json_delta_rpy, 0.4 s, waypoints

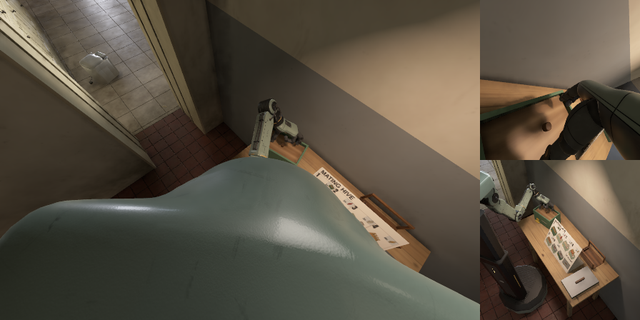R 601 -115 184, -18 -8 -98, 17 -98 4, 115, tips 19 -13 147, 31 126 149, 8 125 150, -13 48 80. Base. Camera 88 15 966, 39 10 -91, 25 -97 0

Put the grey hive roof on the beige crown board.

{"arm": {"position": {"x": -3.6, "y": -9.1, "z": 12.8}, "grip": 0.93, "thumb": {"thumb_x": 0.0, "thumb_y": 9.0, "thumb_z": 1.0}, "index": {"index_x": 0.0, "index_y": -7.2, "index_z": 1.1}, "middle": {"middle_x": 0.0, "middle_y": -4.9, "middle_z": 0.0}, "ring": {"ring_x": 0.0, "ring_y": 0.0, "ring_z": 0.1}}}
